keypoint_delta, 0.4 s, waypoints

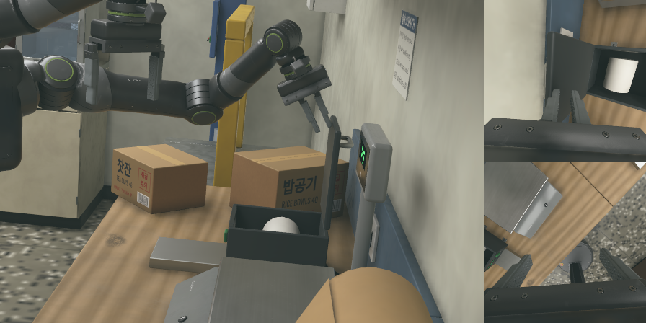R -177 245 1324, 0 100 0, -74 0 -67, 110. L 207 352 1747, 50 86 -6, -86 50 4, 18. Camera 701, 2 25 97, 100 -9 0

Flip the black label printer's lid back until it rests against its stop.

R500499501499500499499500499 L521497499497502500505498499
